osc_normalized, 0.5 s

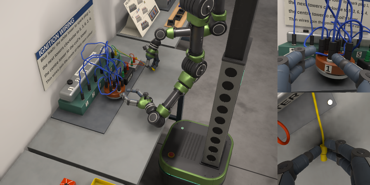R 379 -50 12, -2 -4 -100, -42 -91 4, 6, tips 0 -12 144, 12 10 146, -12 11 146. L 395 317 96, 98 -10 16, -10 -99 0, 28, tips 0 23 146, 12 -22 147, -12 -22 147. Base. Camera -205 1598 1420, 28 -68 -68, -93 -38 0

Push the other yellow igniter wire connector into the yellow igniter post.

[0.012, -0.007, 0.130, 0.000, 0.000, 0.000, 1.00, 0.000, 0.000, 0.000, 0.000, 0.006, 0.006, 0.000, 0.000, 0.000, 0.000, 0.000, 0.000, 0.000, 0.000, 0.000, 0.57, 0.000, 0.000, 0.000, 0.000, 0.000, 0.000, 0.000, 0.000, 0.000, 0.000, 0.000, 0.000]
